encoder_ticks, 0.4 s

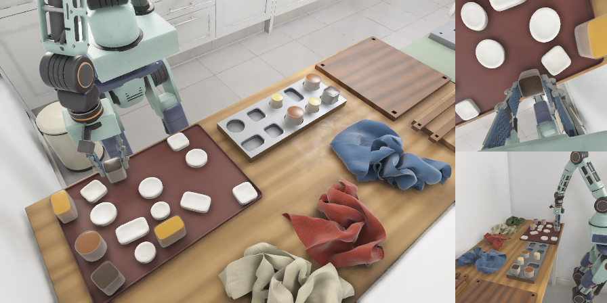R joints 13 28 -22 127 21 28 -39, 349 -202 54, -1 0 -100, -21 -98 0, 44. Torso joints 399. Base. Camera 868 -256 669, -48 40 -78, 62 79 2
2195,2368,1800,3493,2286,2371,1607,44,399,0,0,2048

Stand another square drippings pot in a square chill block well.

2115,2298,1760,3506,2236,2424,1692,34,399,0,0,2048
